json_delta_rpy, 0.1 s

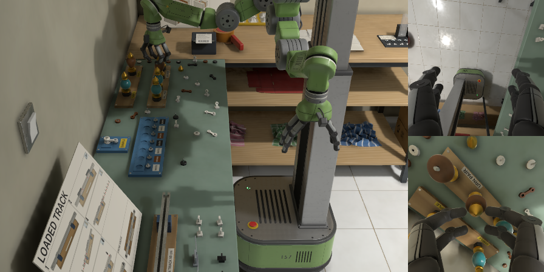R 561 -219 99, -1 0 -100, -73 68 0, 29, tips 18 -22 130, 18 23 131, -18 22 131, -18 -23 130. L 54 565 210, 0 0 -100, 100 7 0, 126, tips 18 74 147, 18 -74 147, -18 -74 147, -18 74 147. Base. Camera 348 1728 1016, 0 -83 -56, -100 0 -1

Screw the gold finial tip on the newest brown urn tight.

{"right": {"position": {"x": -3.7, "y": 1.6, "z": 0.3}, "rotation": {"roll": 0.2, "pitch": 0.0, "yaw": 12.9}}}
